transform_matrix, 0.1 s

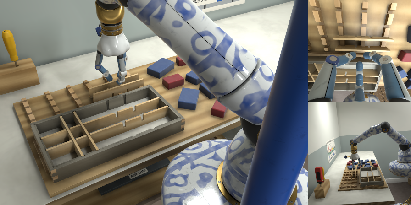R 572 75 893, 0 0 -100, -46 -89 0, 21, tips 0 -18 147, 16 10 147, -16 9 147. Base. Camera -208 397 1427, 69 -40 -60, -50 -86 0
matrix: 0.886 -0.464 -0.003 0.572 -0.464 -0.886 -0.003 0.075 -0.001 0.004 -1.000 0.893; gripper: 0.021; thumb: 0.000 -0.018 0.147; index: 0.016 0.010 0.147; middle: -0.016 0.009 0.147
base: 0.000 0.000 0.000

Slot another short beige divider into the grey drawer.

matrix: 0.869 -0.494 -0.003 0.580 -0.494 -0.869 -0.006 0.065 0.000 0.007 -1.000 0.884
